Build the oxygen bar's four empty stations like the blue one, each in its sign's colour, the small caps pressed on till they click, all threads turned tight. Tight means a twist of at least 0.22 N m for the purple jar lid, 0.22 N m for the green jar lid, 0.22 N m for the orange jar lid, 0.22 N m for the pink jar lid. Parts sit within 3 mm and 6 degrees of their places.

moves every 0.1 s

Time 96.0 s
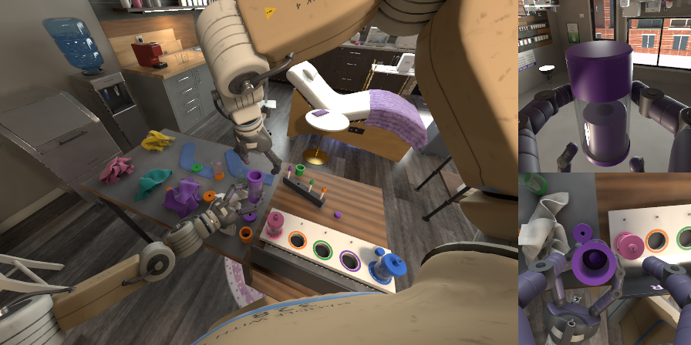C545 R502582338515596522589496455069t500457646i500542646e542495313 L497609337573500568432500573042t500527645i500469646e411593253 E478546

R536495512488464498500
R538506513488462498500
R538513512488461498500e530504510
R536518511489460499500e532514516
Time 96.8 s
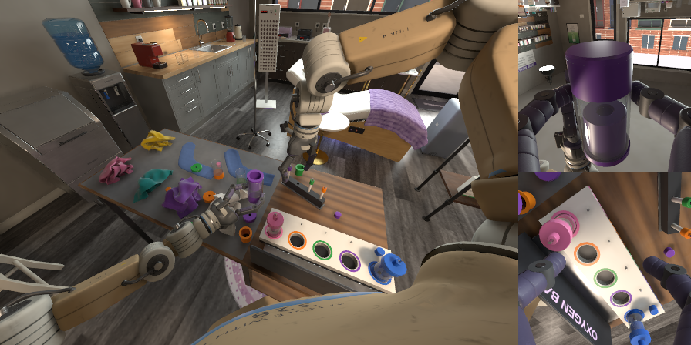C546 R529597345502600503584497554069t500457646i500543646e576507326 L496610337573500568432500573042t500527645i500469646e410593253 E478546

R516557506496481502500e505540517
R508555504499490501500
R504547502500496500500
R501533502
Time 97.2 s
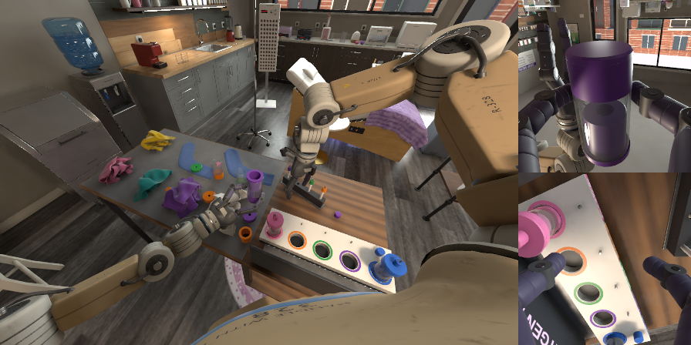C546 R533620346500600499573500569069t500457646i500543646e579522331 L496609337573500568432500573042t500527645i500469646e410593253 E478546

R500521502e490513505
hold
R501503502
hold
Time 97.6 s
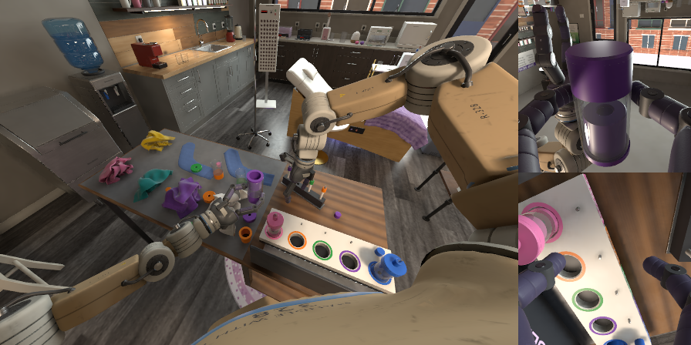C546 R533624346500600500573500569069t500457646i500543646e579527332 L496609337573500568432500573042t500527645i500469646e410593253 E478546

hold
hold
hold
R500502502
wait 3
B501503500
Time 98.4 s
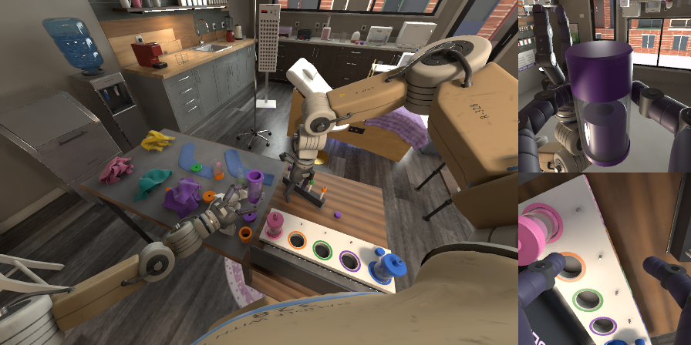C546 R533624346500600500573500568069t500457646i500543646e579527333 L496609337573500568432500573042t500527645i500469646e410593253 E478546

B506513500
R499501502 B512527500
B518540499
B522549499
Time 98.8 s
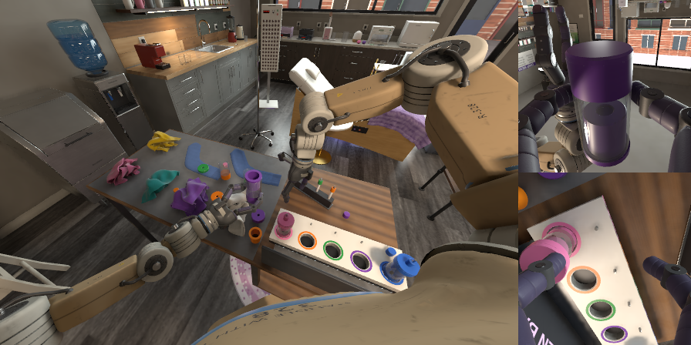C546 R531624346500600500573500569069t500457646i500543646e575527333 L494609337573500568432500573042t500527645i500469646e407593252 E478546

B525554499
B524554500
B522550500
B518540500
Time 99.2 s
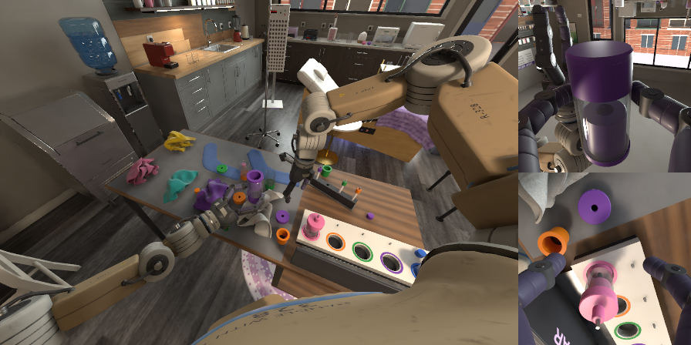C546 R534624346501600500573500568069t500457646i500543646e582527332 L497610337573500568432500573042t500527645i500469646e414593253 E478546

B513529500
B507516500
hold
hold
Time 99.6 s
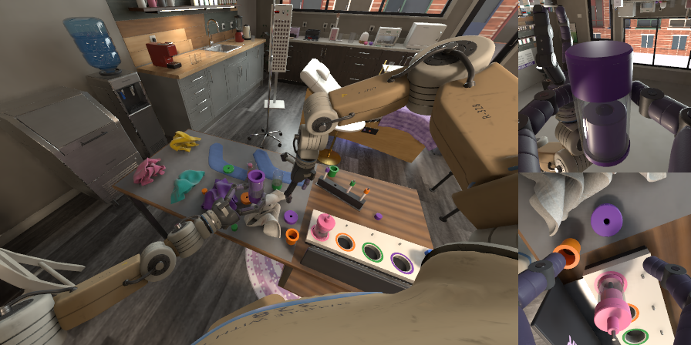C546 R534624346500600500573500568069t500457646i500543646e581527332 L498609337574500568432500574042t500527645i500469646e412593253 E478546

hold
hold
hold
hold
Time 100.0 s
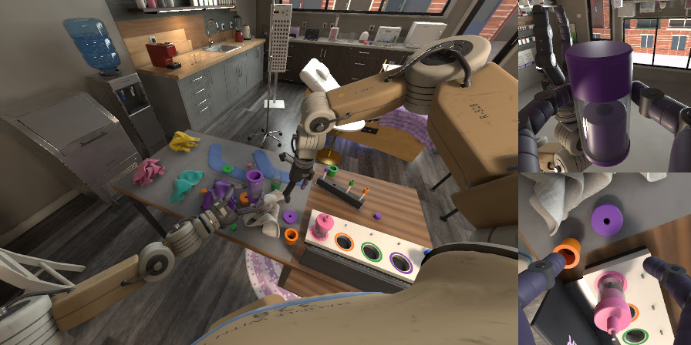C546 R533624346500600500573500569069t500457646i500543646e578527333 L496610337573500568432500573042t500527645i500469646e410593253 E478546

hold
hold
hold
hold
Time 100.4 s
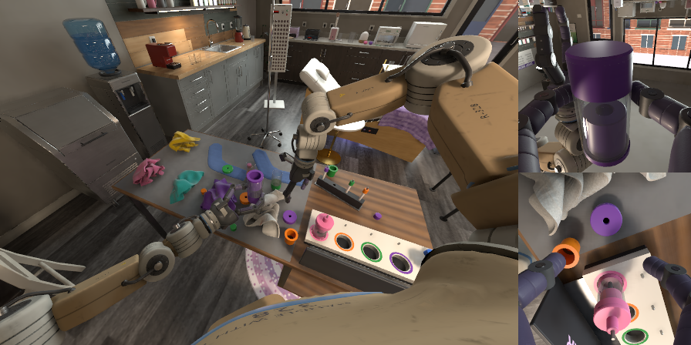C546 R533624346500600500573500568069t500457646i500543646e578527333 L496609337573500568432500573042t500527645i500469646e410593253 E478546

R501510502
R501520502
R502531503
R501539503
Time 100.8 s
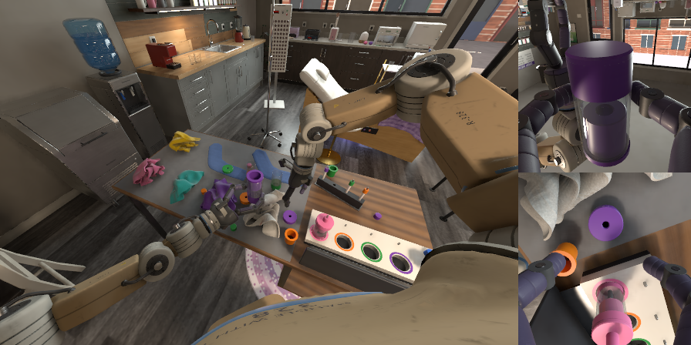C546 R533631346500600500573500568069t500457646i500543646e577531334 L496610337573500568432500573042t500527645i500469646e410593253 E478546

R502543503e486530504
R501541503e489530503 Le491501493
R501531503
R501521502
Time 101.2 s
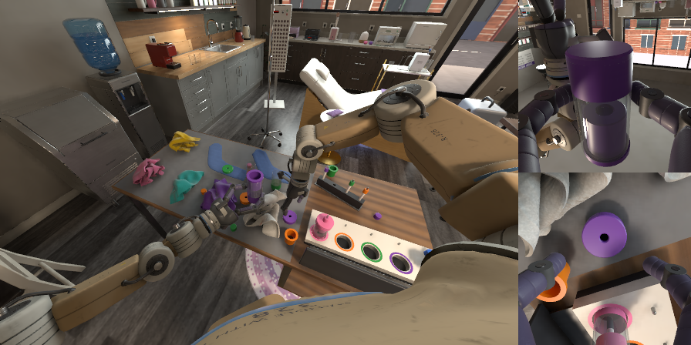C546 R534646346500600500573500568069t500457646i500543646e575543334 L496609337573500568432500573042t500527645i500469646e410593253 E478546

R501512501
hold
hold
hold
R501511502
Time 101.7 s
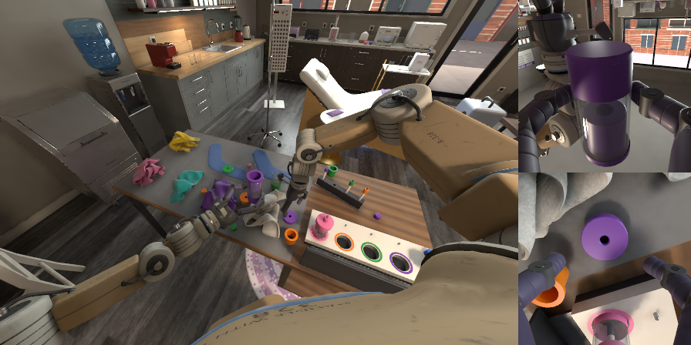C546 R534649346500600500573500569069t500457646i500543646e574545335 L496610337573500568432500573042t500527645i500469646e410593253 E478546

R501522502
R500531502
R500533502
R500530502
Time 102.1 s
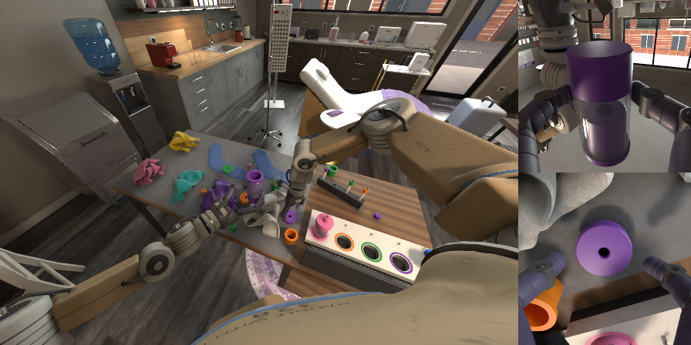C546 R534658346500600500573500568069t500457646i500543646e571552334 L496610337573500568432500573042t500527645i500469646e410593253 E478546

R501523502t500505500i500495500 Lt500472489i500543481
R501514502
Rt500505500i500495500
Rt500505500i500495500
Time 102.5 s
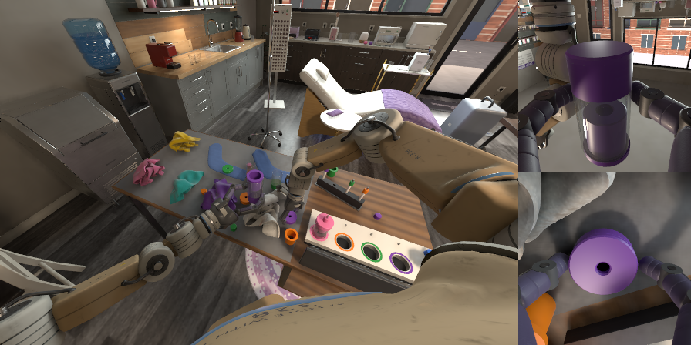C546 R534665346500600500573500569061t500461646i500538646e569556333 L496609337573500568432500573042t500527645i500469646e410593253 E478546

Rt500505500i500495500
Rt500505500i500495500
Ri500494499
Rt500511498i500481496
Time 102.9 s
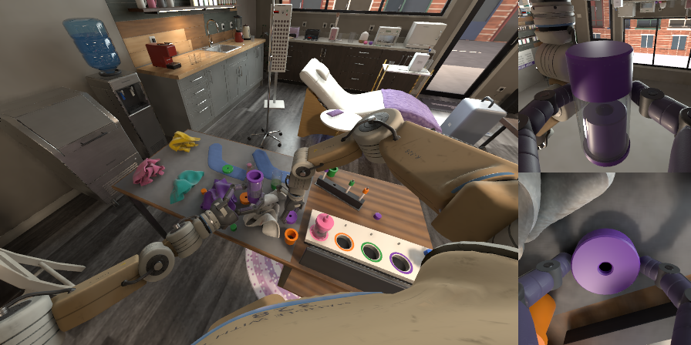C546 R534665347500600500573500569056t500464646i500536647e570556333 L496610337573500568432500573042t500527645i500469646e410593253 E478546

Rt500519495i500470492
R500502501t500521494i500468491
Rt500523494i500468491
Ri500468490
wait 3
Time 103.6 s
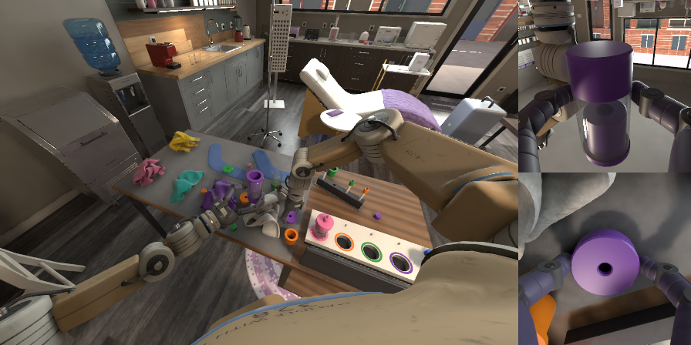C546 R534665346500600500573500569053t500465646i500535646e570556333 L496610337573500568432500573042t500527645i500469646e410593253 E478546

R500489502
R501475502
R501458502
R501447502
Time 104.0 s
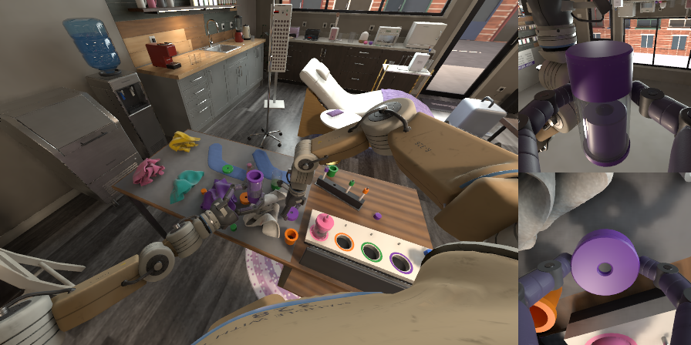C546 R534658346500600500573500569053t500465646i500535646e573549334 L496610337573500568432500573042t500527645i500469646e410593253 E478546

R500438502
R500435502
R499434502
R497435501499499500500e498454493
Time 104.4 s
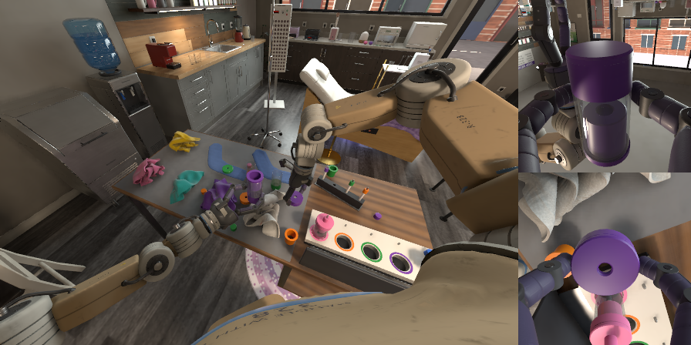C546 R533632346500600501573500569053t500465646i500535646e580532333 L496610337573500568432500573042t500527645i500469646e410593253 E478546

R491436499499496500500
R484435498499492500500
R475439495498489500500e472454488
R468442493498486500500e463452485
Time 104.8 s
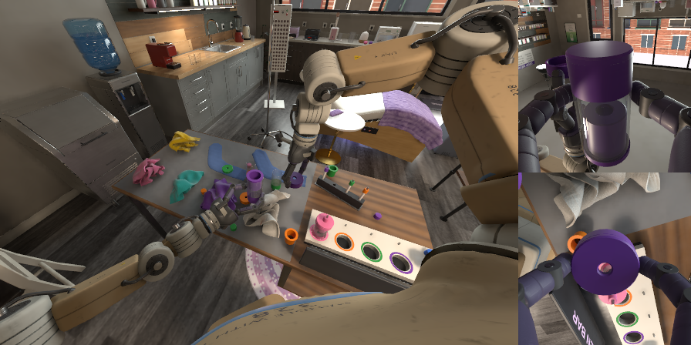C546 R528604345499600501567500574053t500466646i500535646e578514329 L496609337573500568432500573042t500527645i500469646e410593253 E478546

R462448491499484500500e455456482
R457453490499481500500e451460478
R455460489499480500500e448467477
R457467490499481501500
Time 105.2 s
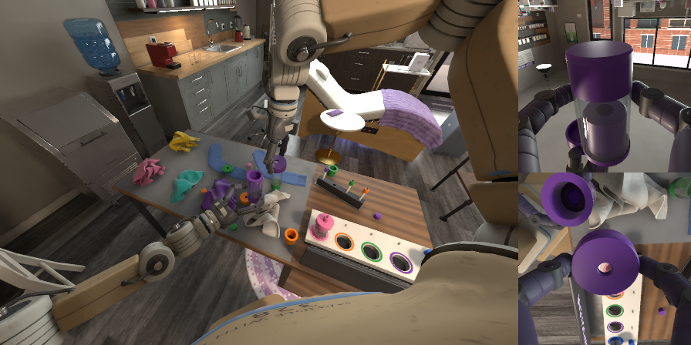C546 R509580340499600499544501590053t500466646i500535646e563499321 L496609337573500568432500573042t500527645i500469646e410593253 E478546

R467484492499486501500
R479500496499491500500
R491506500499495500500
hold
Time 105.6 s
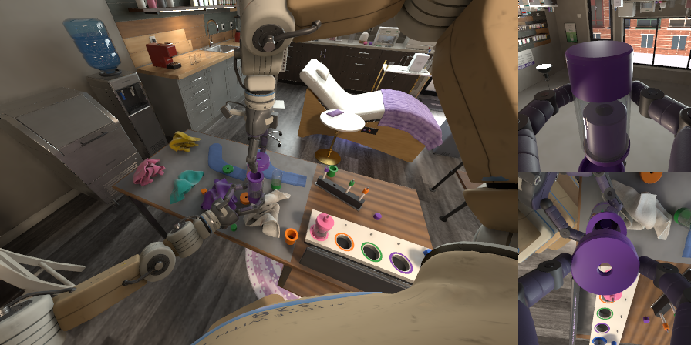C546 R499577337499600498529502596053t500466646i500535646e553497319 L497610337573500568432500573042t500527645i500469646e411593253 E478546

R501502502500500501500
hold
hold
hold
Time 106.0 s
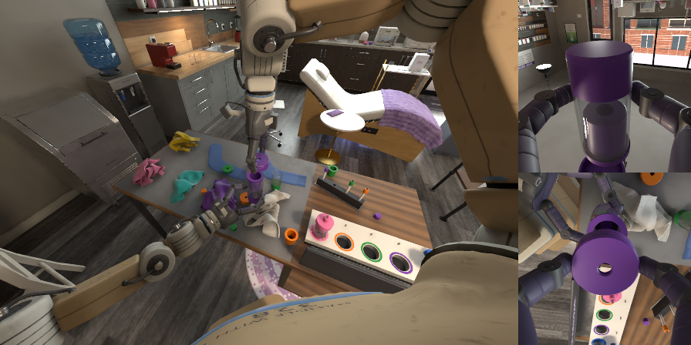C546 R499577336499600498529502596053t500466646i500535646e553497319 L496610337573500568432500573042t500527645i500469646e410593253 E478546

B496495495
B490486487
B482477478
B475469470
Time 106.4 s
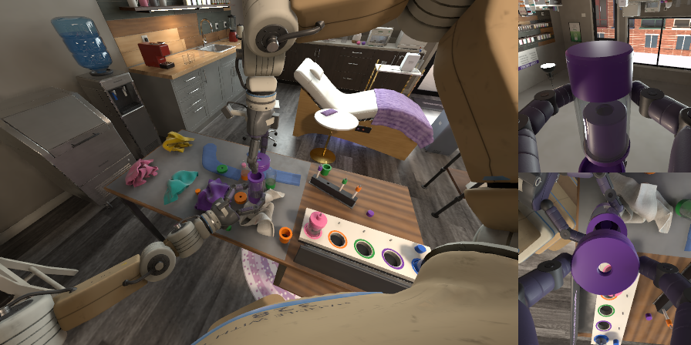C546 R500577336499600498529502596053t500466646i500535646e557497318 L498610337574500568432500574042t500527645i500469646e413593253 E478546

L504501501 B470462463
B467458459
B465456457
B464456457
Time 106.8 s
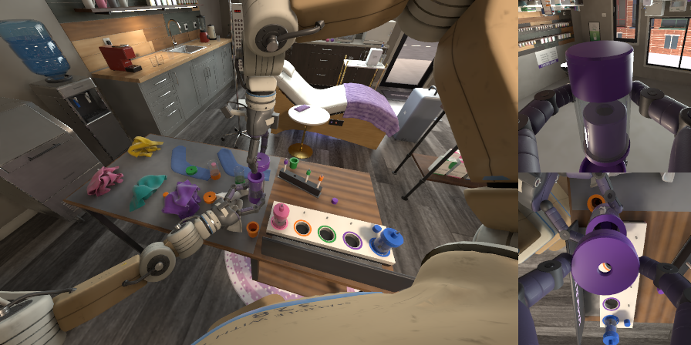C546 R499577336498600498529503596053t500466646i500535646e558497317 L497609336574500568432500574042t500527645i500469646e413593253 E478546

B467459460
B472464465
B477471472
B484480481
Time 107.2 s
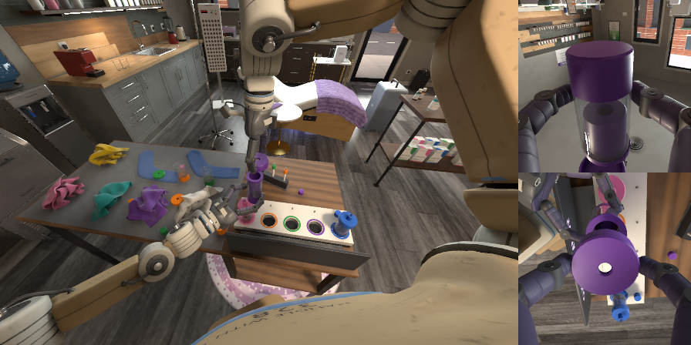C546 R498577337498600498529502596053t500466646i500535646e551497319 L495610337573500568432500573042t500527645i500469646e408593253 E478546

B492490490
hold
hold
hold
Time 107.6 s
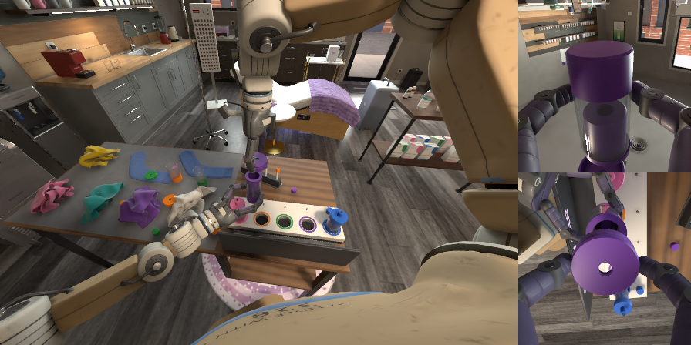C546 R498577337499600498529502596053t500466646i500535646e552498319 L495610337573500568432500573042t500527645i500469646e409593253 E478546

hold
hold
hold
hold
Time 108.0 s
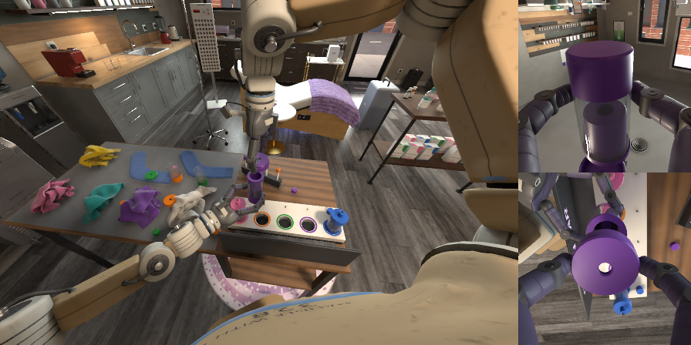C546 R499577337499600498529502596053t500466646i500535646e553497319 L496610337573500568432500573042t500527645i500469646e410593253 E478546

hold
hold
hold
R500511502
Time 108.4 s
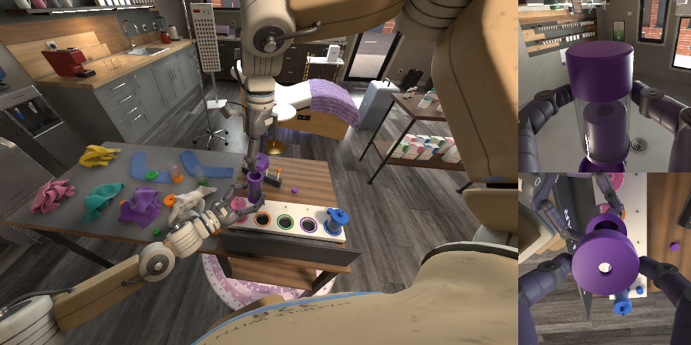C546 R499577337499600498529502596053t500466646i500535646e554497319 L496610337573500568432500573042t500527645i500469646e410593253 E478546

R497522502500500501500
R496528503
R497528503500500502500
R499523502
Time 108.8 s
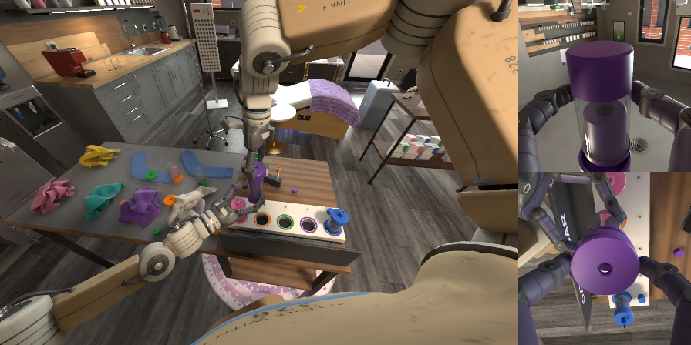C546 R498587337498600498529503596053t500466646i500535646e553503322 L496610337573500568432500573042t500527645i500469646e410593253 E478546

R500516502
R500509502
hold
L501501502
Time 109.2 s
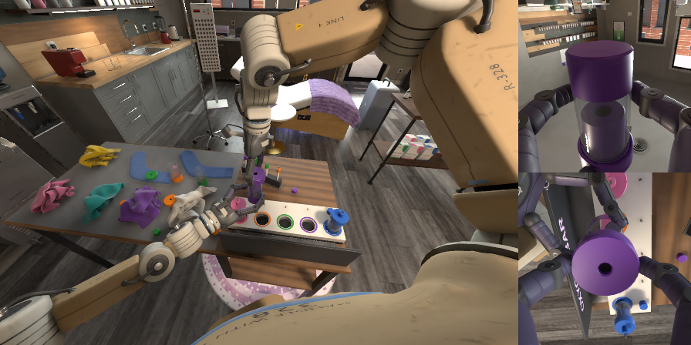C546 R497591337497600498529503596053t500466646i500535646e553505324 L496610337573500568432500573042t500527645i500469646e410593253 E478546

hold
R501502502500502500500t500526492i500463487
R501502502500513500500t500530490i500458484
R501502502500526499500t500531490i500457483
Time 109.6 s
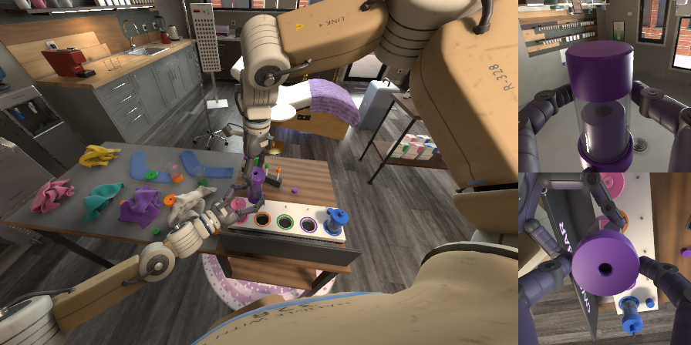C546 R497591337497600498536503593052t500466645i500535646e553505324 L496610337573500568432500573042t500527645i500469646e410593253 E478546

R502502502499541499500
R501502502499552499500i500456483
R501502502499558499500e488502498
R501502502499559499500
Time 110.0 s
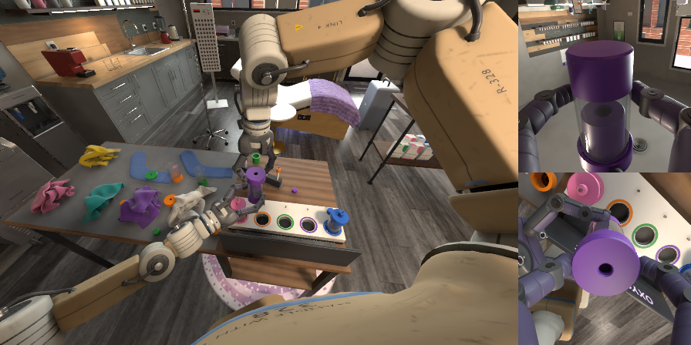C546 R497591337497600499587503549052t500466645i500535646e553508325 L496610337574500568432500574042t500527645i500469646e410593253 E478546

R501501502500559499500e486495494 Lt500473490i500543480
R502502502500558499500e485494493
R502502502499559499500e485495493
R502502502499560499500e485497494
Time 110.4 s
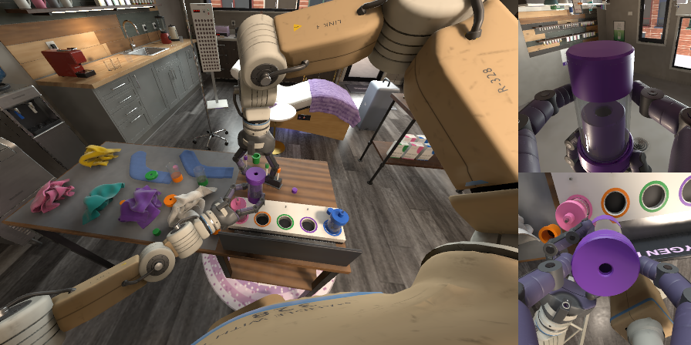C546 R497591337499600500590501457052t500466645i500535646e552507325 L497609337574500568432500574042t500528645i500469645e410593253 E478546

R501502502499560499500e484498495
R501502501499558499500e484498495
R501502501499558499500e485499495
R501502501499558499500e485498494
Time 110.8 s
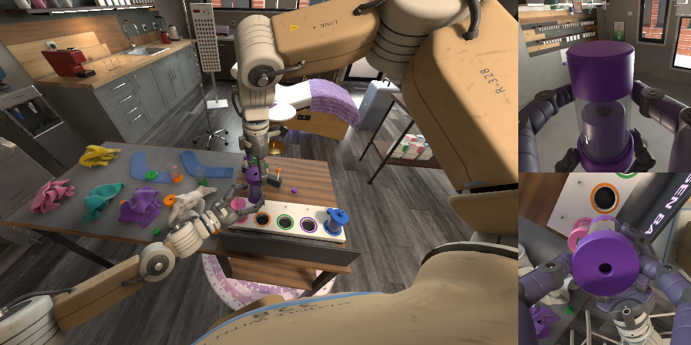C546 R498591337500600500529500404052t500466645i500535646e551507325 L496610337574500568432500574042t500528645i500469645e410593253 E478546

R501502501499558499500e485499495
R501502501499560499500e486498495
R501502502499560499500e486498495
R501502502499559499500e487499496
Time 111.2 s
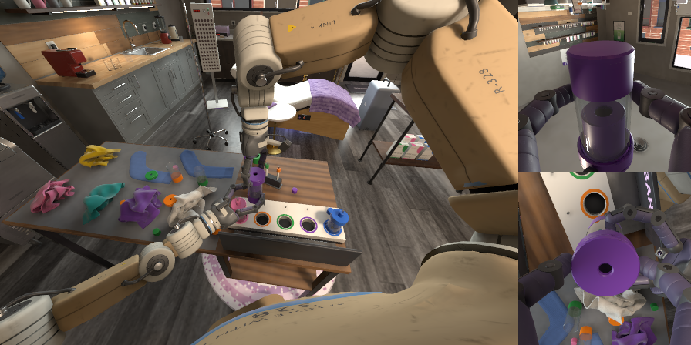C546 R498591337501600498456499410052t500466645i500535646e550507324 L496609337573500568432500573042t500528645i500469645e410593253 E478546

R501502502499559499500e488500497
R501502502499558499500e489500497
R501502501499559499500e489499496
R501502501499559499500
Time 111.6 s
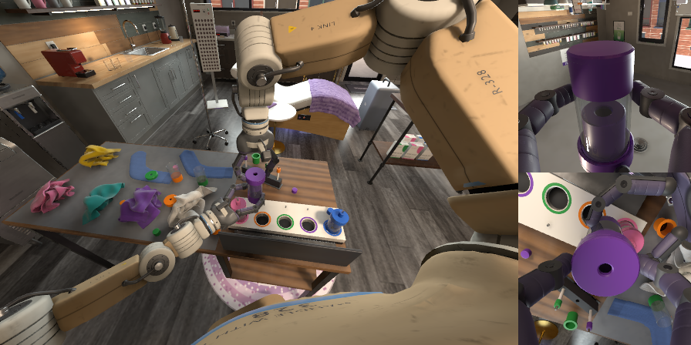C546 R497592336500600497401500484052t500466645i500535646e551508325 L497610337574500568432500574042t500528645i500469645e410593253 E478546

R501502502499560499500e490499497
R500502503499558499500
R500502502499558499500e490496495
R501502502499557499500
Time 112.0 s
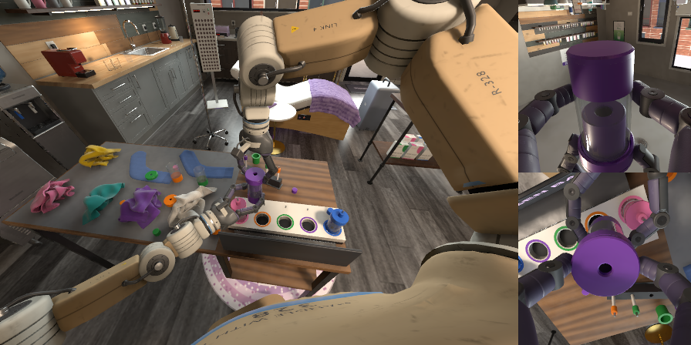C546 R497592337498600496422501562052t500466645i500535646e552509325 L496610337573500568432500573042t500528645i500470645e410593253 E478546

R501502502500549499500
R501502502500538499500t500523493i500466489
R501502502499520500500t500508498i500488498
R501502502499507500500t500499500i500501500
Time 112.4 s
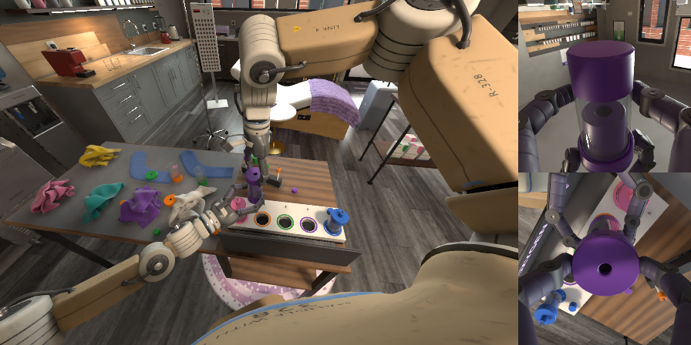C546 R497592337497600497457502590054t500465645i500535646e553511327 L496609337573500568432500573042t500528645i500470645e410593253 E478546

Rt500497500i500503500
Rt500495500i500504500
Rt500495500i500504500
hold
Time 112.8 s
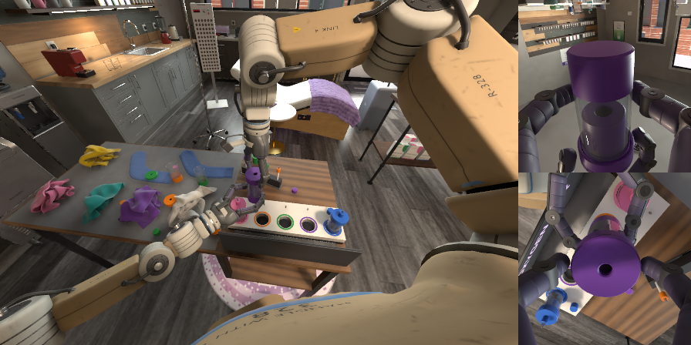C546 R497592337498600497457502590064t500460646i500540646e553511327 L496609337573500568432500573042t500528645i500470645e410593253 E478546

R501501502
R501501502500498500500
R501501502500488500500e487492493
R501501502500474501500
R501501502501460501500
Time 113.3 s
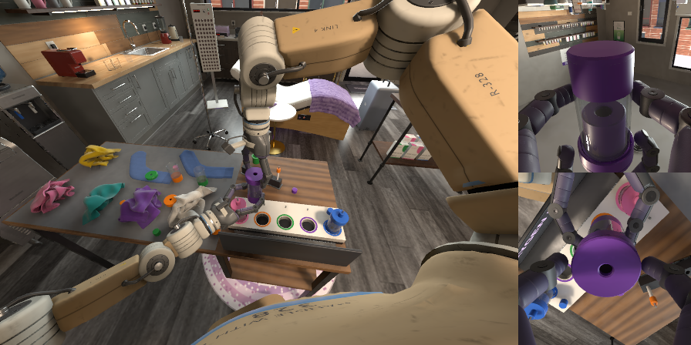C546 R497592337498600496442502581065t500459646i500541646e552509326 L496610337573500568432500573042t500528645i500470645e410593253 E478546

R501501502501450501500i500500501
R501501502501445501500e484487488
R501501502501444501500
R501501501500443501500
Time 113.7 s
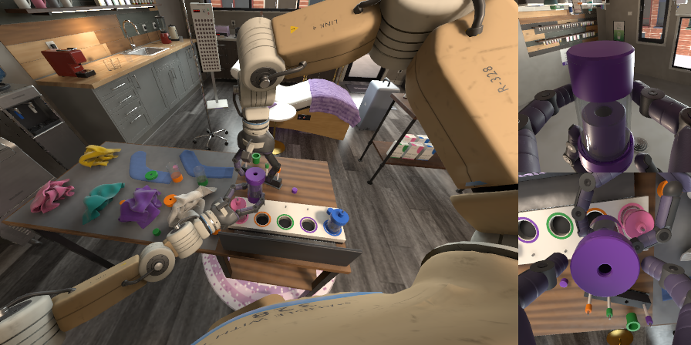C546 R497592337499600497402500519065t500459646i500541647e551505323 L496609337573500568432500573042t500528645i500470645e410593253 E478546

R501501502500443501500
R501501502501443501500e484486486
R501501502501443501500
R501501502501443501500e487492490
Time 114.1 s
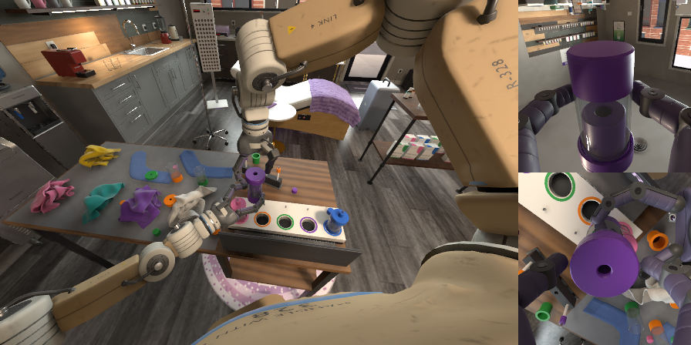C546 R497592337500600498419499441065t500459646i500541647e549501320 L496609337573500568432500573042t500528645i500470645e410593253 E478546

R501501502500443502500
R501501502500444502500e490497495
R502501503501444501500e490498496
R501501502501443501500
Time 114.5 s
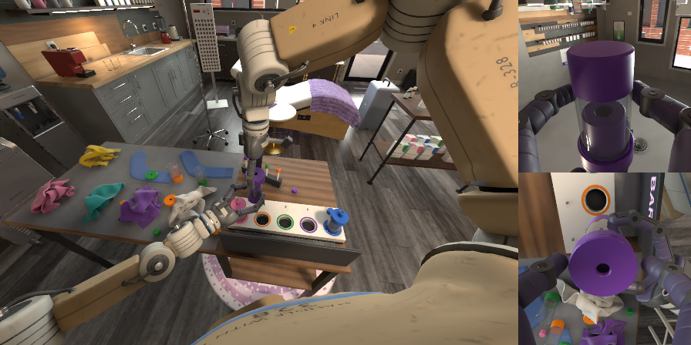C546 R497592337500600499488499401065t500459646i500541647e549500320 L496610337573500568432500573042t500528645i500470645e410593253 E478546

R501501502500444501500e490499495
R501501502500442501500
R501501502500443501500e491499496
R501501502501443501500e491499497
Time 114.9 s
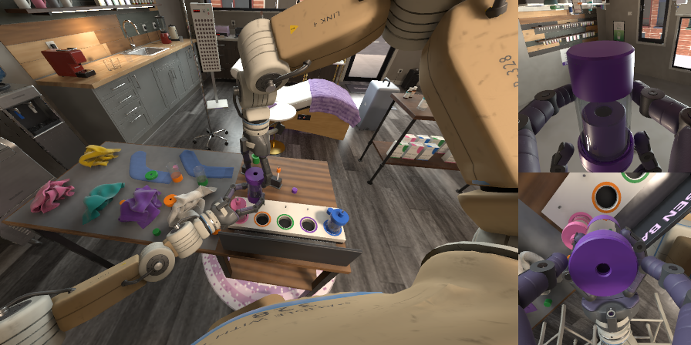C546 R498592337500600499564499423065t500459646i500541647e549500319 L496609337573500568432500573042t500528645i500470645e410593253 E478546

R500501502501443502500
R501501502500443501500e490499496
R501501502500443501500
R500501502500443501500e489500496
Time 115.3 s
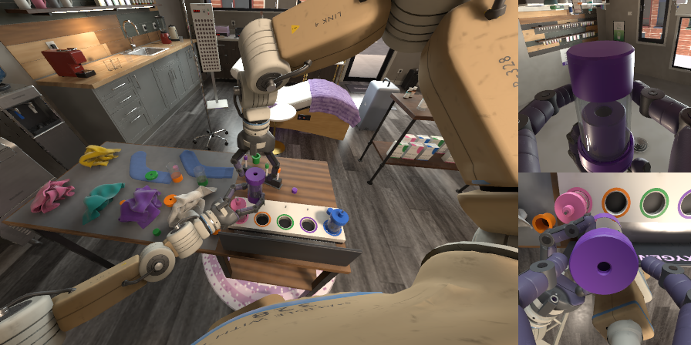C546 R497592337499600499600501494065t500459646i500541647e550500320 L496610337573500568432500573042t500528645i500470645e410593253 E478546

R501501502500443501500e489500496
R501501502500442501500
R501501502501443501500e489498495 Lt500471489i500541481
R500501502501443501500
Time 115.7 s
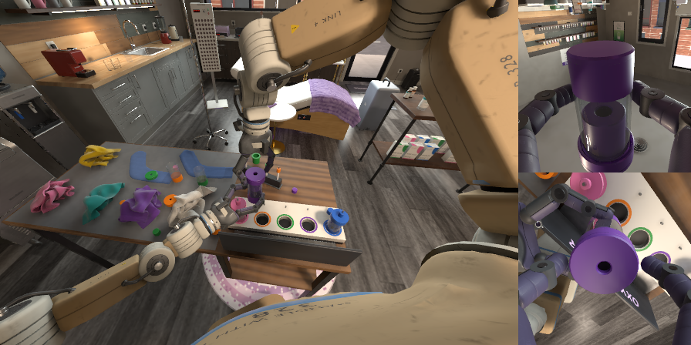C546 R497591337499600498579502561065t500459646i500541647e550500319 L496609337573500568432500573042t500528645i500470645e410593253 E478546

R501501502500446501500
R501501502500453501500
R501501502500464501500t500505501i500495500
R501502502500480500500
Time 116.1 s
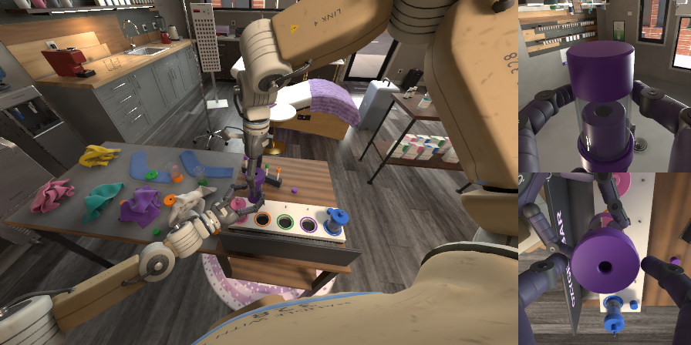C546 R497591337499600498520502598065t500459646i500541647e549498318 L496609337573500568432500573042t500528645i500469645e410593253 E478546

Rt500505500
Rt500505500i500495500
Rt500505500i500495500
Rt500506499i500491498
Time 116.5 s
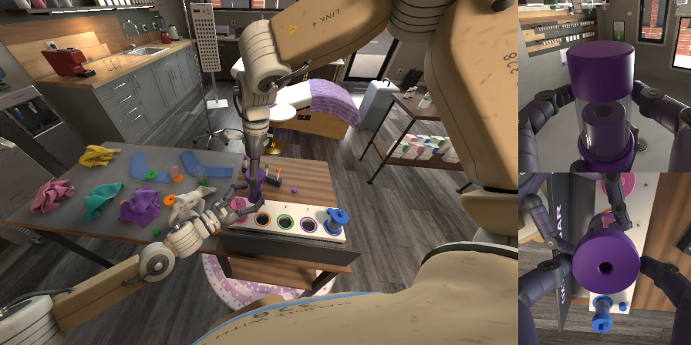C546 R497592337499600498508502600055t500465646i500536647e548498317 L496609337573500568432500573042t500528645i500469645e410593253 E478546

Rt500517496i500474493
R501501502t500527491i500460485
Rt500530489i500457482
Rt500531489i500456482
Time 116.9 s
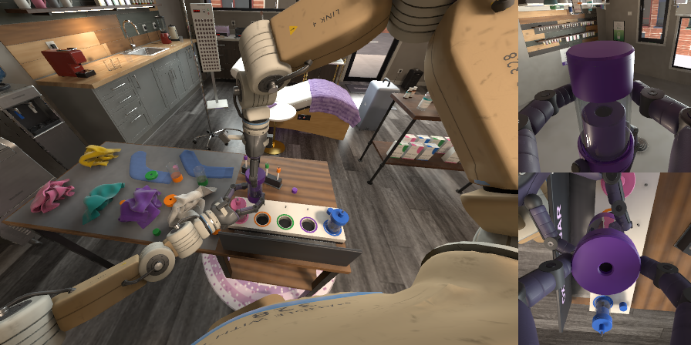C546 R497592337499600498508502600051t500467646i500535646e548498317 L496609337573500568432500573042t500528645i500469645e410593253 E478546

hold
hold
R501501502500512500500
R501501502500525500500
R501501503499540499500
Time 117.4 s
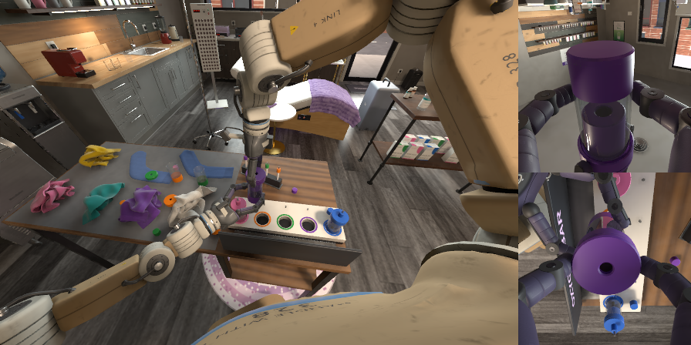C546 R497592337499600498520502598051t500467646i500535646e549498318 L496609337573500568432500573042t500528645i500469645e410593253 E478546

R501501503499549499500
R500501502499555499500
R501501502500555499500
R501501502500556498500
